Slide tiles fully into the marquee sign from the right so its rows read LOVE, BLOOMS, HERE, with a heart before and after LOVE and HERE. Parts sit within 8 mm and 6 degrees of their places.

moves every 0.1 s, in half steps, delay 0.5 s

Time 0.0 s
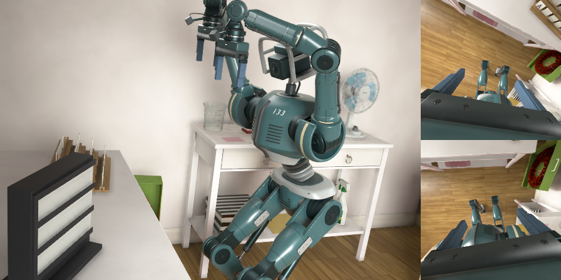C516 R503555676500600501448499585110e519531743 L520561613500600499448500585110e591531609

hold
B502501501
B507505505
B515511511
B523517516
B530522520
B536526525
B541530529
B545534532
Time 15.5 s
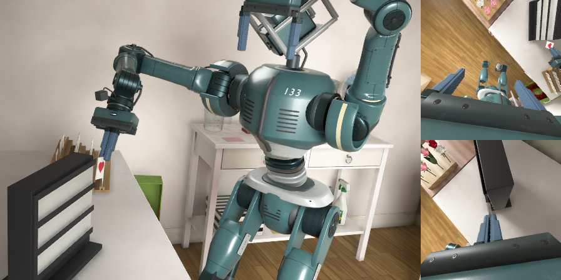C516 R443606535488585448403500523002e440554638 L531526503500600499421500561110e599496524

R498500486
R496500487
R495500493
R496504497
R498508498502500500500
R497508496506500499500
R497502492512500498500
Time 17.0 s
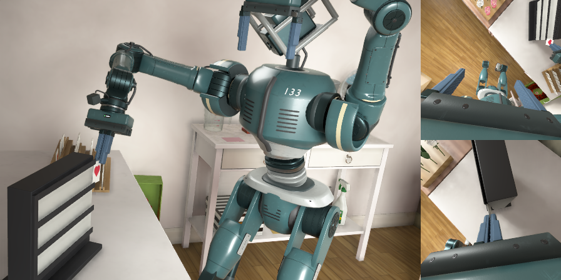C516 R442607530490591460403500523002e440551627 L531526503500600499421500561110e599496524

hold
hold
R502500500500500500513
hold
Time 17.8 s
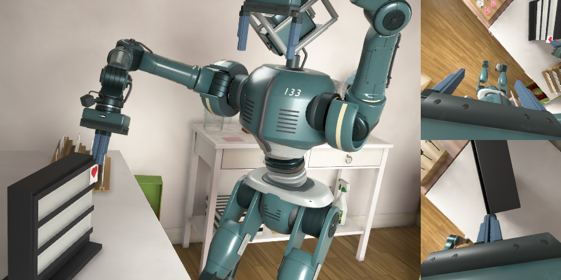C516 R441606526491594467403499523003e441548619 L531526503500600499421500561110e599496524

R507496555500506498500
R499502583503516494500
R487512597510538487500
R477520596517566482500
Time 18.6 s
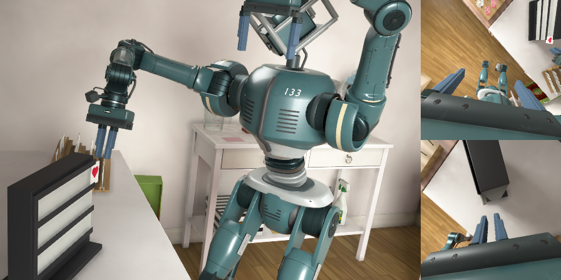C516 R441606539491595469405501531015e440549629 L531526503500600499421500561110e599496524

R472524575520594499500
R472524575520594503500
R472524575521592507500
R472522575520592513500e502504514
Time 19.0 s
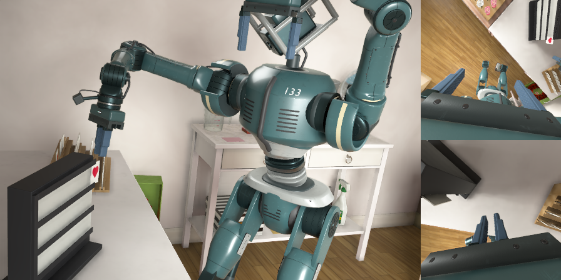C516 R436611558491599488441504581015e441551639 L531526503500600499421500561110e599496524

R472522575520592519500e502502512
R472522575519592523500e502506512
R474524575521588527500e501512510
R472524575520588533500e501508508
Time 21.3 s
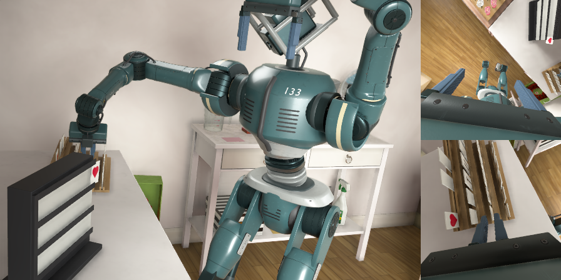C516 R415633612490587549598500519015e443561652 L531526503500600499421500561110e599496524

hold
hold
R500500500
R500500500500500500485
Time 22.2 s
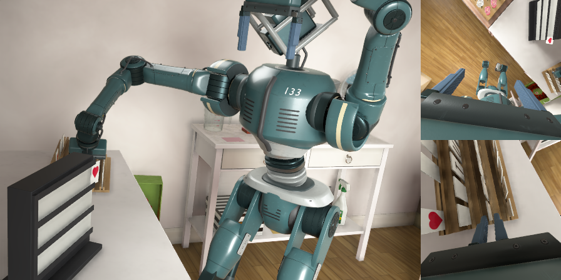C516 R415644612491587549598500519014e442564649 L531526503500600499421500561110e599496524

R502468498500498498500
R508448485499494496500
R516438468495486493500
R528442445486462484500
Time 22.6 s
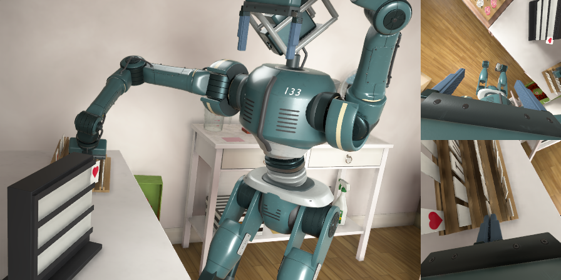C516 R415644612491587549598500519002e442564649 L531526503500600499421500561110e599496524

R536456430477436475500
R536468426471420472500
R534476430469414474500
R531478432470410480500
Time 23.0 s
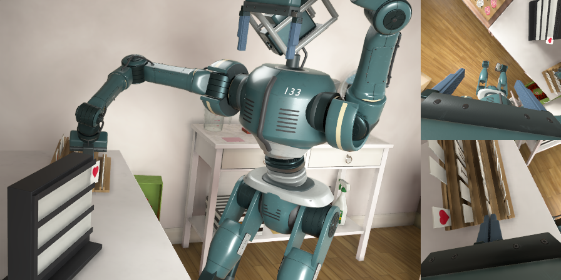C516 R416636610491587548597498522002e442563651 L531526503500600499421500561110e599496524

R531478434471410488500e508496517
R531478434472408496500e508498519
R531476432471408502500e508500519
R531476434473408508500e506504515
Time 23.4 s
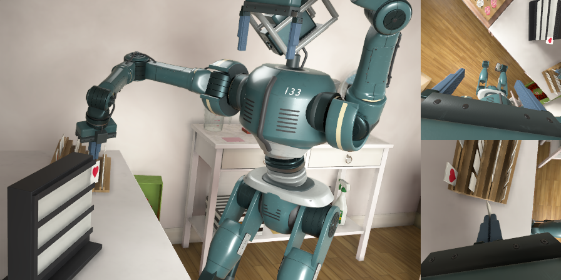C516 R424627595488595527575491565002e443561653 L531526503500600499421500561110e599496524

R531474434472410514500e506502513
R531474434473410523500
R529472433472412529500
R529474433473414535500
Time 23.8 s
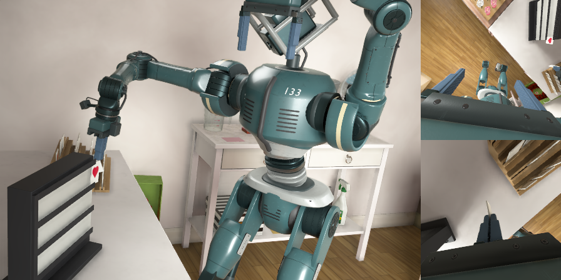C516 R431623581486599498517504598002e445561657 L531526503500600499421500561110e599496524

R528472429474416543500
R526472423476422547500
R525472417477432547500
R515478419483454534500e484480457
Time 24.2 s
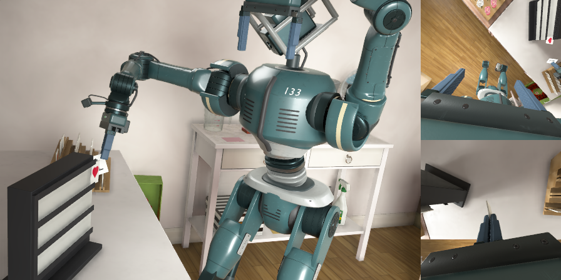C516 R437617567485594469452521585002e446561659 L531526503500600499421500561110e599496524

R504486428489474519500e483476445
R493492445495490507500e486482454
R493500463e489494462
R495500479e493498475
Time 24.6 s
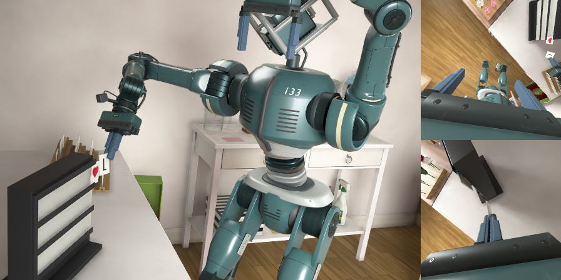C516 R443611551484581443409510539002e445562658 L531526503500600499421500561110e599496524

R498500488e498494488
R499500494e499498494
hold
hold
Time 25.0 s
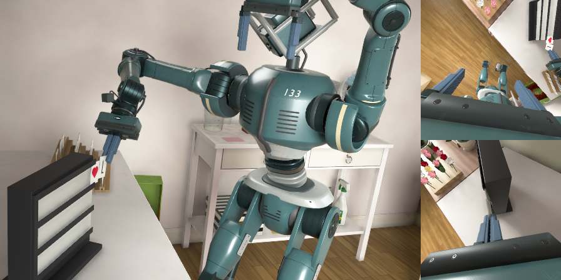C516 R444608537485575435402500522002e442558648 L531526503500600499421500561110e599496524

hold
hold
R497498492
R496498485498502502500
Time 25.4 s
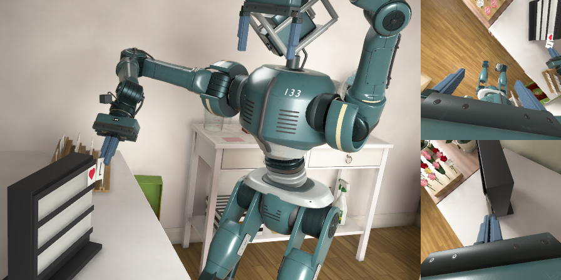C516 R443608535485574435403500522002e441557645 L531525503500600499421500561110e599496524

R496498487
R495500493
R494504497
R496508497502500500500
R497508496506500499500
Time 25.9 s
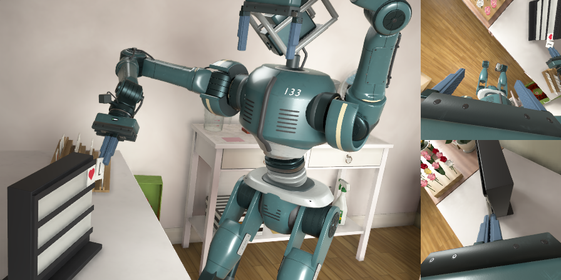C516 R443608534485574435403500523002e441557644 L531526503500600499421500561110e599496524

R497504492512500498500
R496498487521502497500
R496494483525502495500
R495494479521500495500
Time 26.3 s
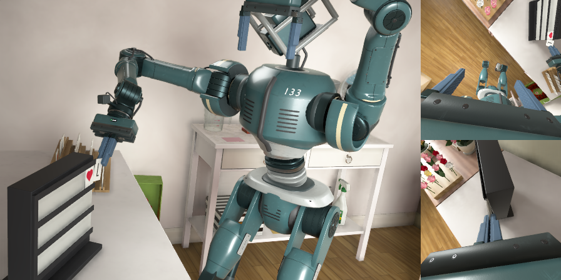C516 R442609532484574434403500523002e441557642 L531526503500600499421500561110e599496524

R495496477515500496500
R498498482508500497500
R500498488
R499498494
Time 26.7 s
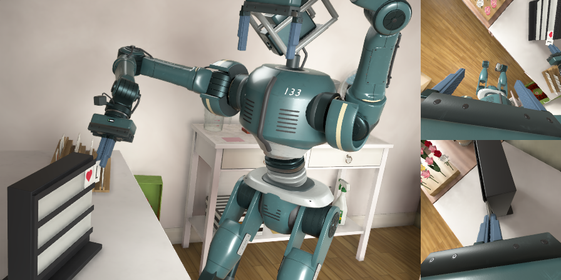C516 R442609530486581443403499523002e440555637 L532525503500600499421500561110e599496524

hold
hold
hold
R500500500500500500513
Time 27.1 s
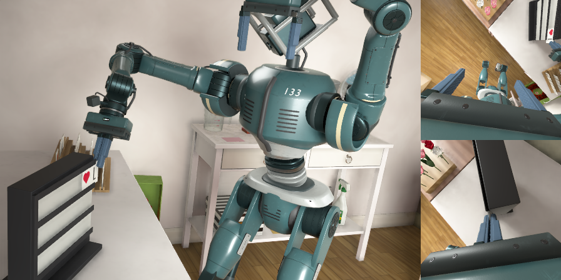C516 R441608526488587451403500523002e440552628 L531526503500600499421500561110e599496524

hold
hold
hold
R503500510
R508496527
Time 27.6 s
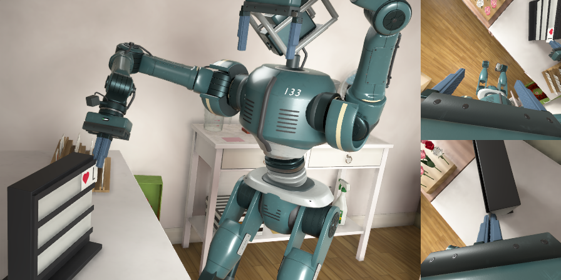C516 R441608526488586451403500523002e440552627 L531526503500600499421500561110e599496524

R507494553500502500500
R502496579501506496500
R490504602506522489500e512516592
R476514618509542477500e520520593
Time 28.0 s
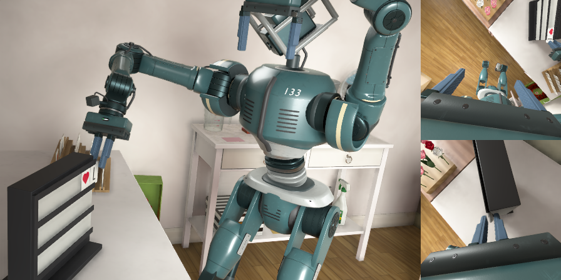C516 R441608526488586451403500523015e440552627 L531526503500600499421500561110e599496524

R468522621514562470500
R466524619517576466500
R466522615519584466500
R465522612518588470500
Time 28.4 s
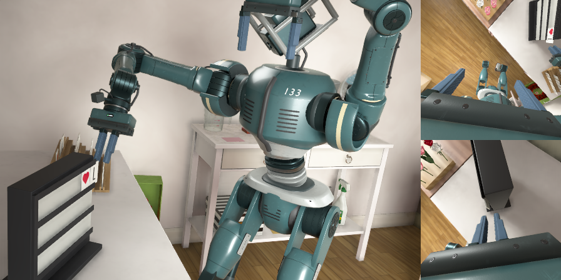C516 R442607536488587451403501525015e440553638 L531526503500600499421500561110e599496524

R465522612520590474500
R465522612521592479500
R467520611520592485500
R467520611520592489500
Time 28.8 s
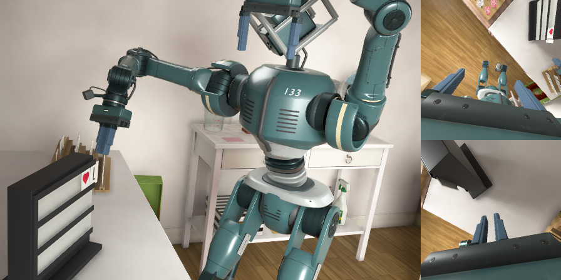C516 R436611561488593464423514562015e445559656 L531526503500600499421500561110e599496524

R467520611521590493500
R465520612522592499500
R465518610522590505500
R467518613521590509500e525522526
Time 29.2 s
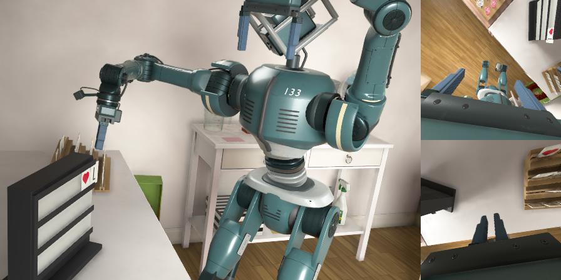C516 R429615584490598484479513597015e450564667 L531526503500600499421500561110e599496524

R467518613520588513500e523522523
R467520613522584517500e523522521
R467522611520570517500
R468526605514550514500
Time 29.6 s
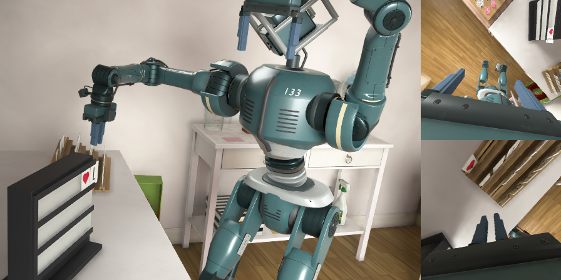C516 R421619608492599505545499590015e455569674 L531526503500600499421500561110e599496524

R472526585507528509500
R480522558503512504500
R490516531
R494512513
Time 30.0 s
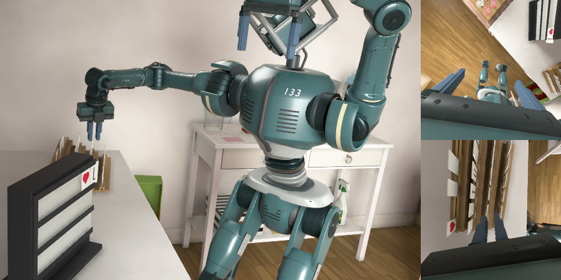C516 R414623632493596525590495544015e461573680 L531526503500600499421500561110e599496524

R497508504
hold
R500500500
hold
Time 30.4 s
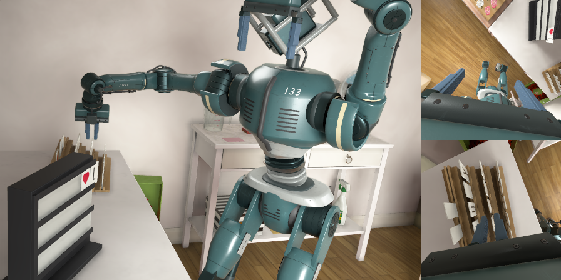C516 R408628650494594533598499519015e466575684 L531526503500600499421500561110e599495524

hold
hold
R500516500
R500532500
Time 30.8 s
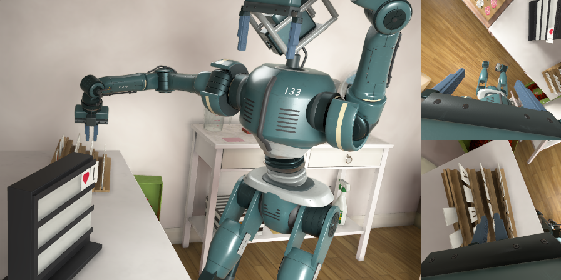C516 R408630652494594534598499520015e466575685 L531526503500600499421500561110e599495524

R500542502500498502500
R500542502e500504500
R500538500e498506498
R498532500
R498518500
hold
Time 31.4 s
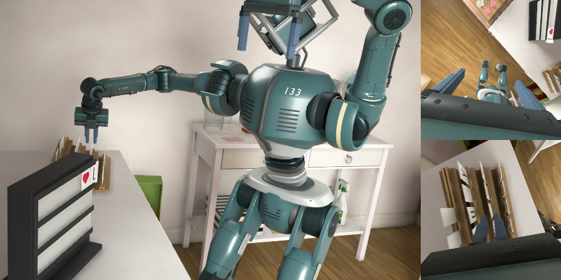C516 R408633652494594534598499520015e466575685 L531526503500600499421500561110e599495524

hold
hold
R500500500500500500485
hold
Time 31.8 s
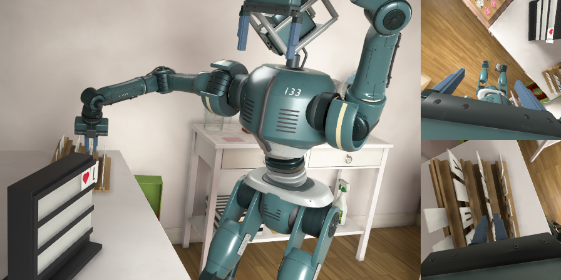C516 R408641652493594533598500521015e466575684 L531525503500600499421500561110e599496524

hold
hold
R500492498
R500478498
R500456500
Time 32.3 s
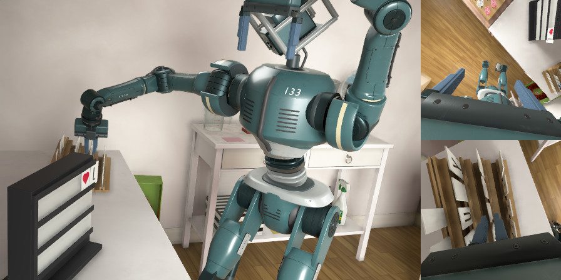C516 R408642652493594533598500521013e465575684 L531526503500600499421500561110e599496524

R500434502
R506416489499492496500e504504503
R512404467495478491500
R522418438489456488500
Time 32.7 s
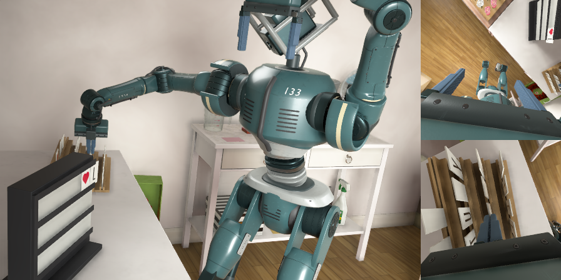C516 R408642652493594533598500521002e465575684 L531526503500600499421500561110e599496524

R535446408484434484500
R541472388480418483500
R542486383478410485500
R542490383479408489500
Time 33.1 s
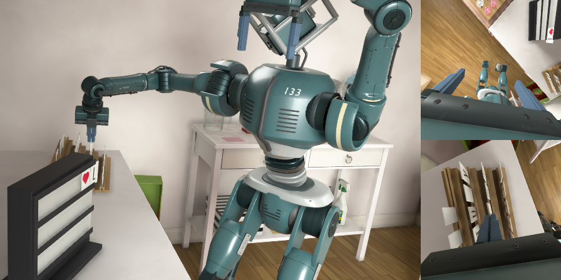C516 R408629651493594533597500523002e467576685 L531526503500600499421500561110e599496524

R542490381478406495500
R542490381478406499500
R542490383477406505500
R542490383478406511500
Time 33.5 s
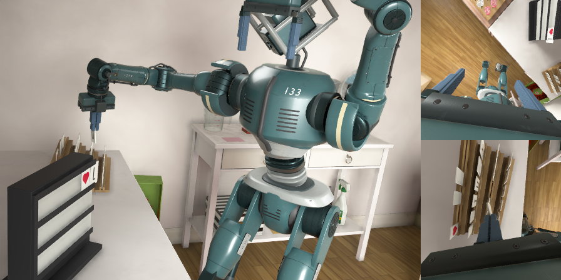C516 R415616634491598519578495563002e464574683 L531526503500600499421500561110e599496524

R542490383480408515500
R542488381479408519500
R544488381478410525500
R542486381480412532500
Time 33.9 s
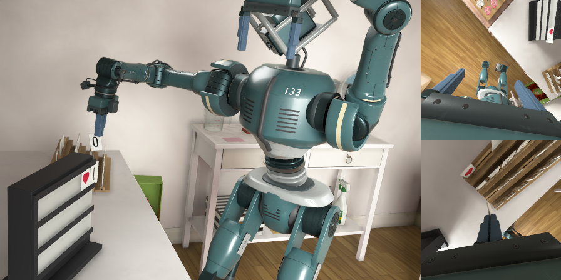C516 R424613609490599498520504598002e459570679 L531526503500600499421500561110e599496524

R542486381481414536500
R538486380483424536500e467470431
R532488379486440530500e466460421
R519490390489460521500e471464415
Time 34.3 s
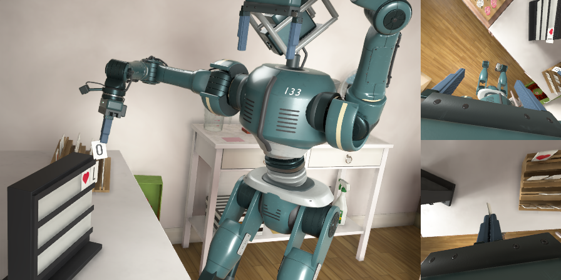C516 R433611584489596476453517587002e453566671 L531526503500600499421500561110e599496524

R504494408492480511500
R495498431495492505500
R492500453
R494500471
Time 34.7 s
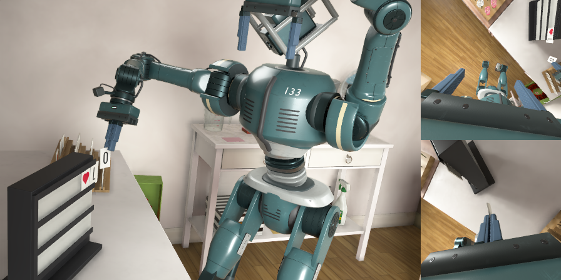C516 R442608559488589456409508541002e446561659 L531526503500600499421500561110e599496524

R494500483500502500500
R497500492
hold
hold
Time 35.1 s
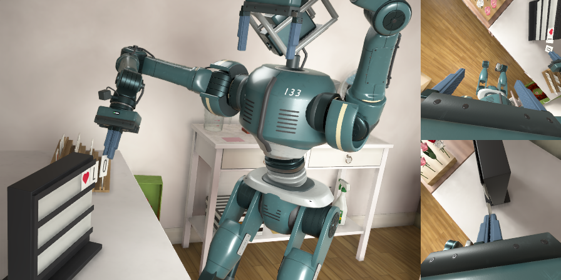C516 R444607540488585449403500522002e441555642 L531526503500600499421500561110e599496524

R500500500
hold
hold
R499498496
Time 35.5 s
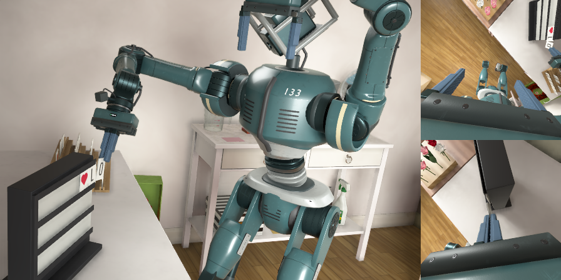C516 R443607535488585449403500523002e440554638 L531526503500600499421500561110e599496524

R497496490498500500500
R498496488
R499498492
R497500496
R494502497
R494504497
R499508496
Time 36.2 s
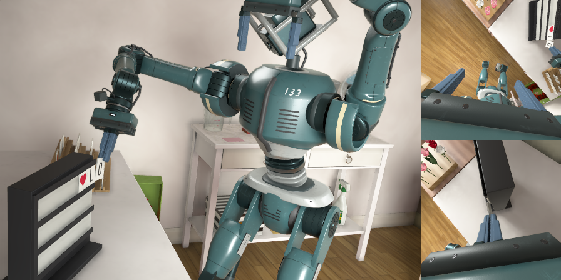C516 R443606534488585448403500523002e440554637 L531526503500600499421500561110e599496524

R497506494506500501500
R497502492512500498500
R496496485519502496500
R496494483525502495500
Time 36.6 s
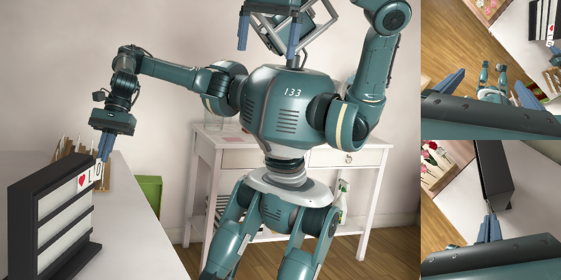C516 R442607533488585448403500523002e440554636 L531526503500600499421500561110e599496524

R497492479523500495500
R497494479517500496500
R498498484
R499498490
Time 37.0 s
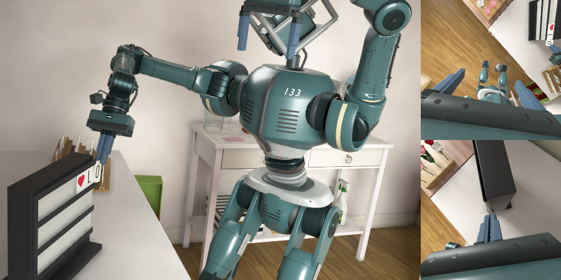C516 R442608531489588453403500523002e440554633 L531526503500600499421500561110e599496524

hold
R500500498
hold
hold
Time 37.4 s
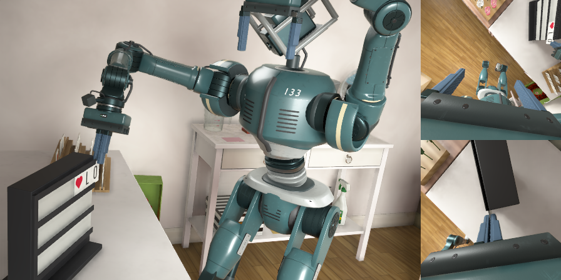C516 R441606527491594467403499523002e440550621 L531526503500600499421500561110e599496524

R500500500500500500513
hold
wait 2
R502500502
R506496519
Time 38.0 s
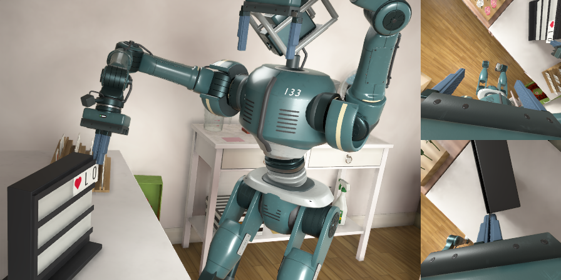C516 R441606526491594466403499523002e440550620 L531526503500600499421500561110e599496524

R507492541
R503494569500504498500
R493498594503510494500e502506589
R475506614506528489500
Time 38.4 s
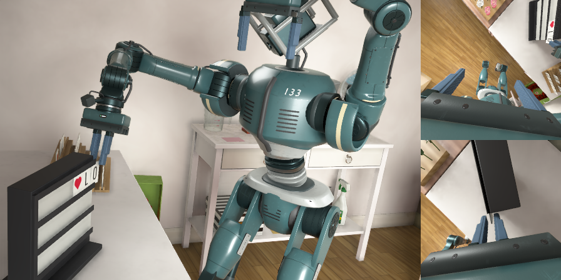C516 R441606526491594466403499523015e440550620 L531526503500600499421500561110e599496524

R459514624510550483500
R450520629513570480500
R451520627515584480500
R451518627517592480500
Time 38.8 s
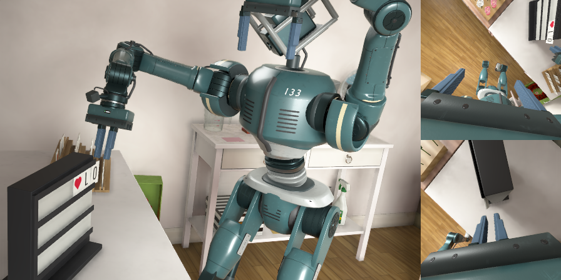C516 R442605537491594467403500525015e440550628 L531526503500600499421500561110e599496524

R451518625518594484500
R449518624518594488500
R449518626517596492500
R449518626517596496500
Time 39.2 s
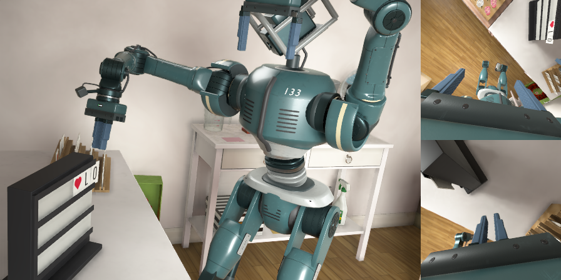C516 R433608563492597476421508561015e442555649 L531526503500600499421500561110e599496524

R451518627518596500500
R451516627518594504500
R451514627517594508500
R451516627518594515500e525522528
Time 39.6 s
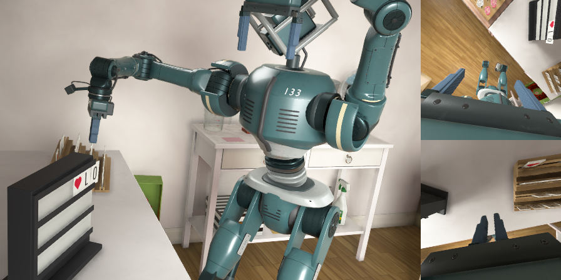C516 R423611589492599494478504597015e448562663 L531526503500600499421500561110e599496524

R451516625518592517500e521524521
R449516622517584520500
R452518621515574520500
R455520613512554516500
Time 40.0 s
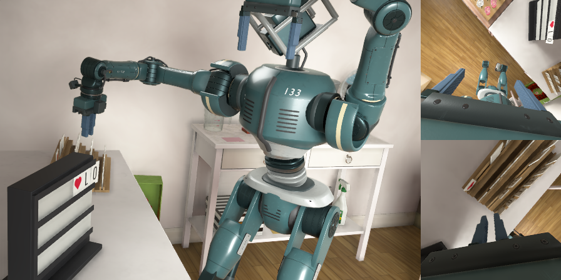C516 R412615616493599511546494589015e454567673 L531526503500600499421500561110e599496524

R458520601509536511500
R468520572505518507500
R480518546e507510505
R489514523
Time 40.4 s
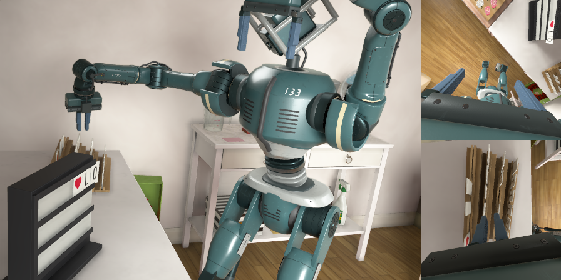C516 R402618642493596527591494542015e459572679 L531526503500600499421500561110e599496524

R495510509500498502500
R497506504
hold
hold
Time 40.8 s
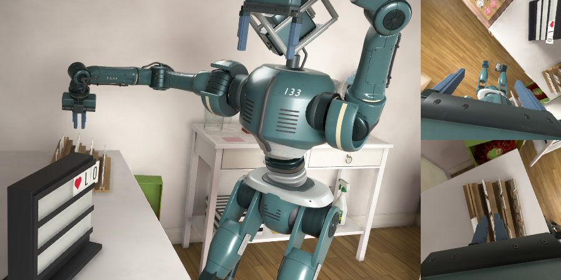C516 R394623661494594534598499519015e462573681 L531526503500600499421500561110e599496524

hold
hold
R500516500
R498532500
